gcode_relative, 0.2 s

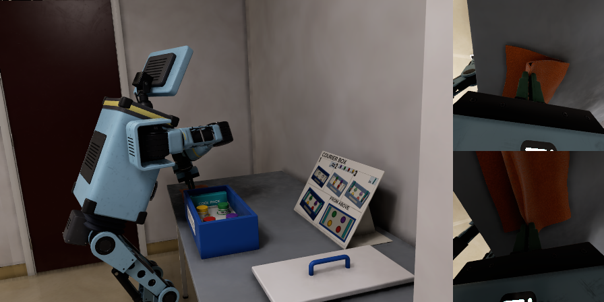R 345 95 56, 20 -6 -98, 94 -28 21, 4. L 397 279 57, 20 -7 -98, 94 -28 21, 4. Base. Camera -360 -1501 591, 49 85 -19, 86 -51 -6

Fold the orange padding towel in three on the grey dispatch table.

T1 G91 G1 X-23.1 Y6.9 Z-13.6 A-0.5 B-1.6 C0.4 S4.1
T2 G91 G1 X-22.8 Y7.0 Z-14.0 A-0.4 B-2.1 C0.1 S0.0
